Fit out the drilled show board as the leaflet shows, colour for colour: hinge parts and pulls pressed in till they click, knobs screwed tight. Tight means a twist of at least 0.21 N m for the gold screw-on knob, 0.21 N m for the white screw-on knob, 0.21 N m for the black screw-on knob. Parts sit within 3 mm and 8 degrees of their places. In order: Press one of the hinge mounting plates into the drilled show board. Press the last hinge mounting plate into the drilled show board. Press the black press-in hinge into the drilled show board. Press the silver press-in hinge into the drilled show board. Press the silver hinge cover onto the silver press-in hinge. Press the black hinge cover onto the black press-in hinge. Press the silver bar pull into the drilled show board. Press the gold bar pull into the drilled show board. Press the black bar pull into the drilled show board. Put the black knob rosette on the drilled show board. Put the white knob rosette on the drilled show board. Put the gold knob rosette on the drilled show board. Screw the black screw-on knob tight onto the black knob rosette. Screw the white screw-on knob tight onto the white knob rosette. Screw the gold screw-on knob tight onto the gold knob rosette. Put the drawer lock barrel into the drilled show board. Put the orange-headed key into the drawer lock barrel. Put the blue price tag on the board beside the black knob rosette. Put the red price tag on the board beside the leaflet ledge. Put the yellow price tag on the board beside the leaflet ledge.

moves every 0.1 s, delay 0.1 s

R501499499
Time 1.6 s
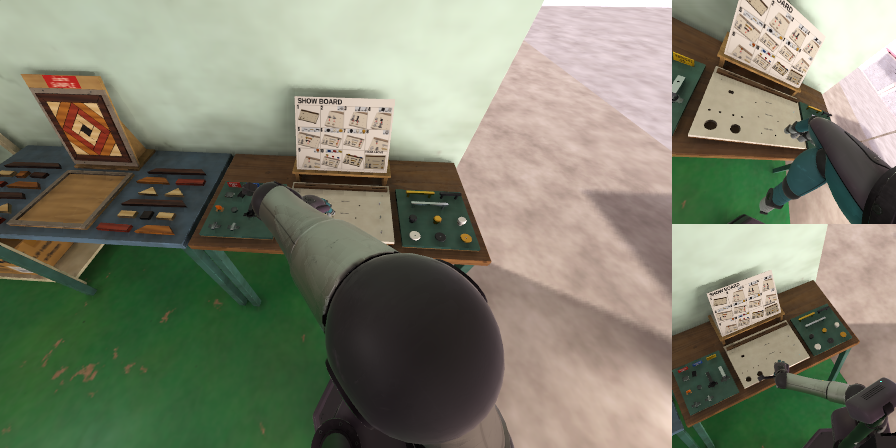C555 R486633344500600500549500587096t515488623i521606624m504606625r487607622l472604602e516539252 E530553

B502502502
B507508509
B514517517
B521526525
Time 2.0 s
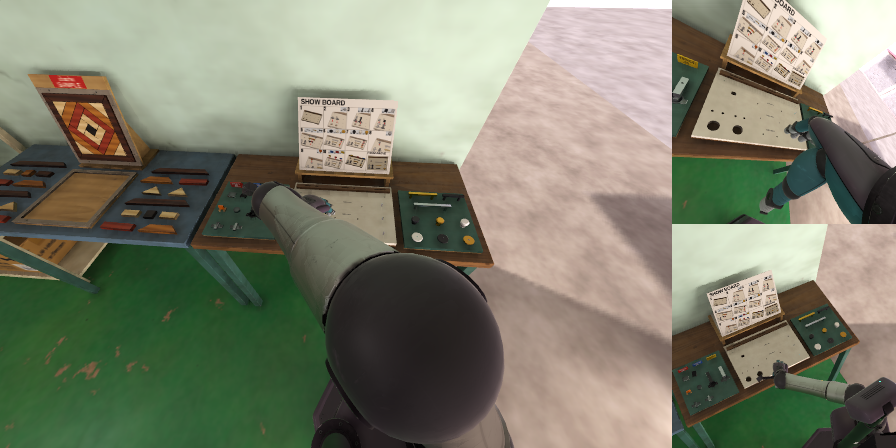C554 R485633345500600500549500587096t515488623i521606624m504606625r487607622l472604602e515540254 E530553

B527533532
B532539539
R501500500 B535545544
B538549548
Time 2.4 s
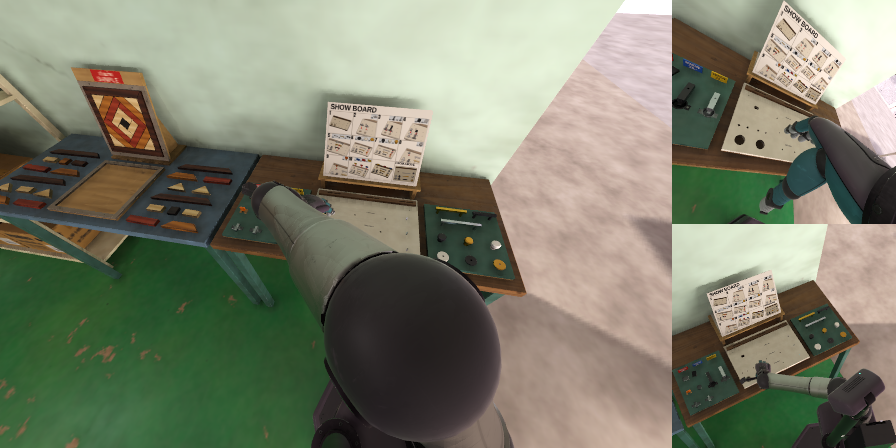C554 R485633345500600500549500587096t515488623i521606624m504606625r487607622l472604602e515540253 E530553

B540551550
B540551551
B539551550
B538549548
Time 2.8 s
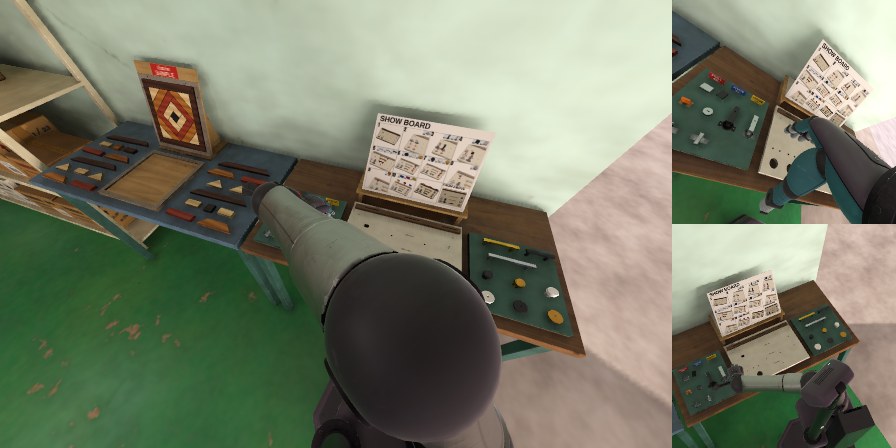C555 R485633344500600500549500587096t515488623i521606624m504606625r487607622l472604602e516539252 E530553

B536545544
B532539539
B527533533
B521526527
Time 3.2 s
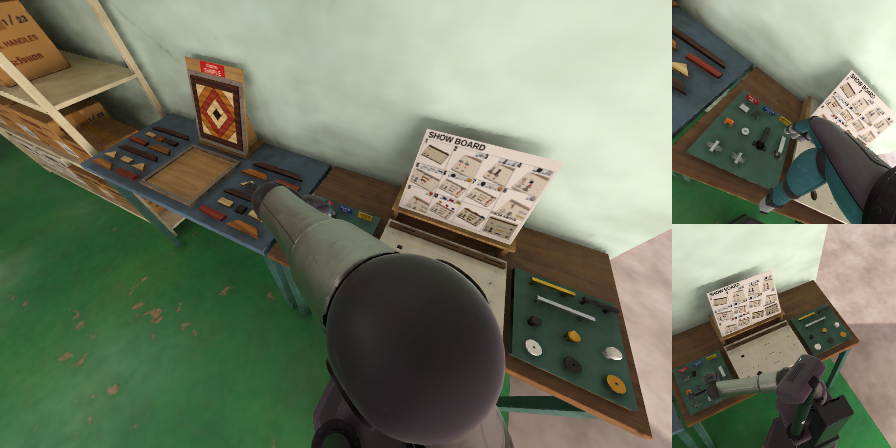C555 R486633344500600500549500587096t515488623i521606624m504606625r487607622l472604602e516539251 E530553

B515519519
B509510510
hold
hold
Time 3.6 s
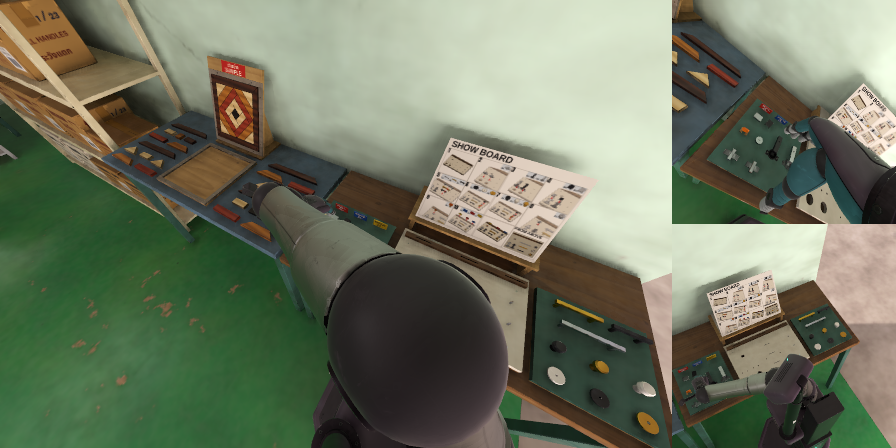C555 R486633344500600500549500587096t515488623i521606624m504606625r487607622l472604602e517539251 E530553

hold
hold
hold
hold
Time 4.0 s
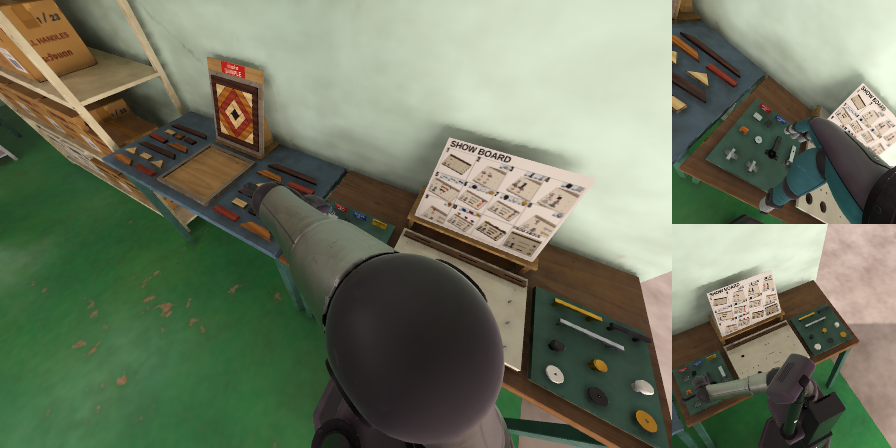C555 R486633344500600500549500587096t515488623i521606624m504606625r487607622l472604602e516539252 E530553

hold
hold
R501496499e499497501
R501489499e499490501
R501480499e499482501
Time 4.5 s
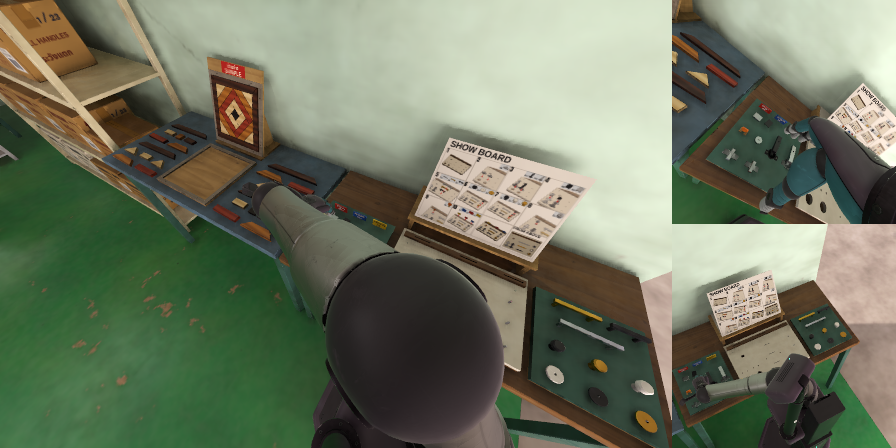C555 R486633344500600500549500587096t515488623i521606624m504606625r487607622l472604602e516539252 E530553

R501472499e500476500
R500466499e501473499
R500467499e501472500
R501470499e500472501
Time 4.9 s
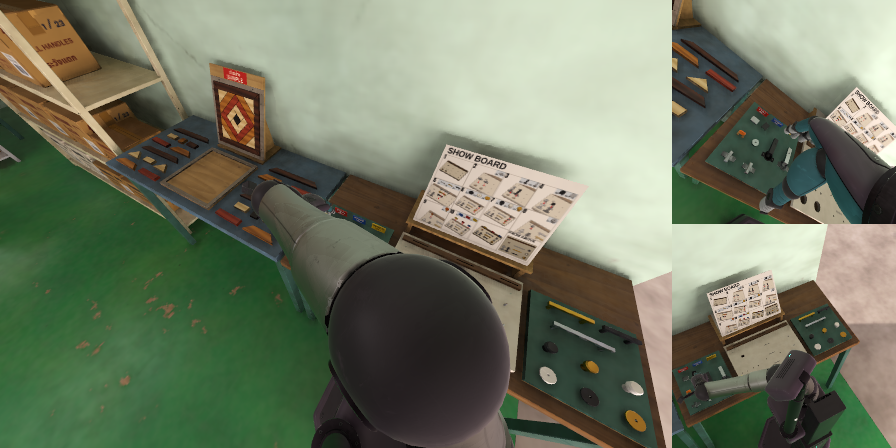C555 R485631344500600500549500587096t515488623i521606624m504606625r487607622l472604602e517539252 E530553

R501471499e499472501
R501471499e498472501
R501471499e498472501
R501471499e498472501
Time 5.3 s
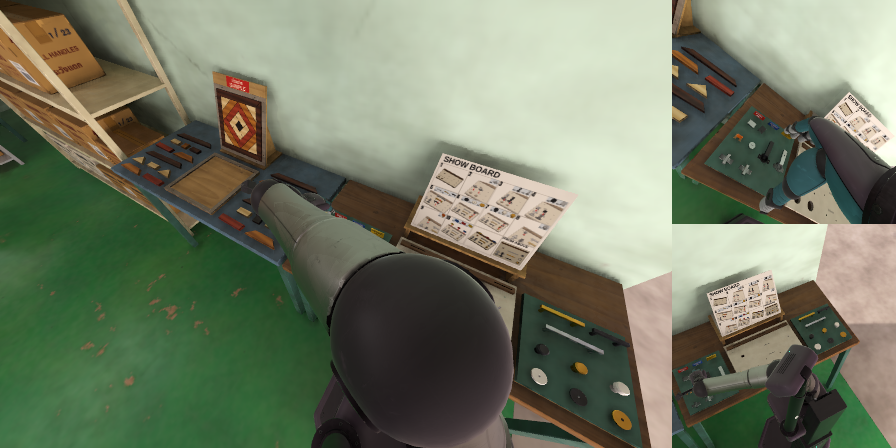C555 R486631344500600500549500587096t515488623i521606624m504606625r487607622l472604602e517539252 E530553

R501474499e498473501
R501480499e496476502
hold
hold
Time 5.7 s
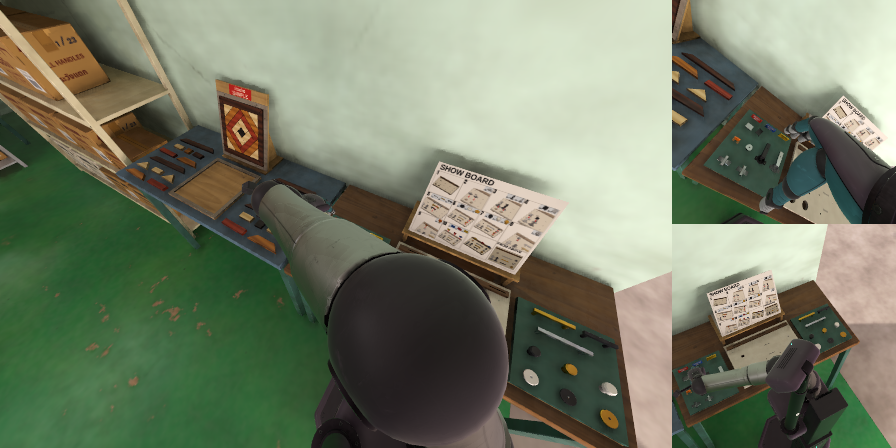C555 R486633344500600500550500587096t515488623i521606624m504606625r487607622l472604602e516539252 E530553

hold
hold
hold
E488502
E462507
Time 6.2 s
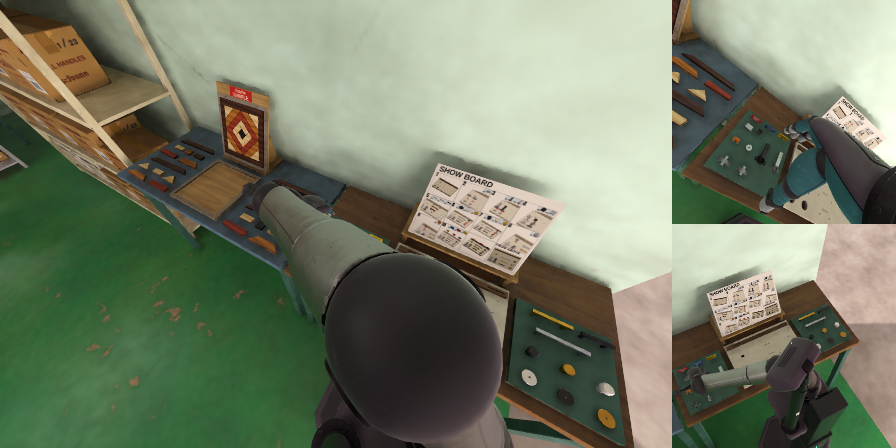C555 R484633344500600500549500587096t515488623i521606624m504606625r487607622l472604602e516539252 E529553

E428513
E399518
E383520
E386520
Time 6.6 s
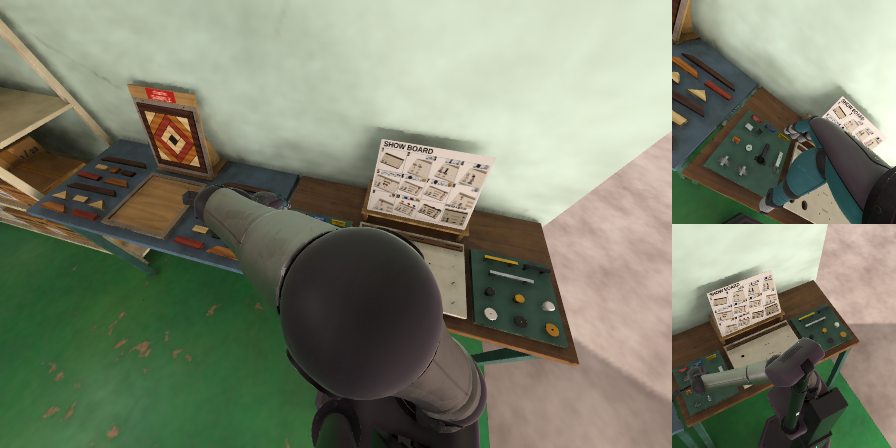C558 R442632329500600500513500599096t515488623i521606624m504606625r487607622l472604602e505538256 E508557

E406516
E440510
hold
hold
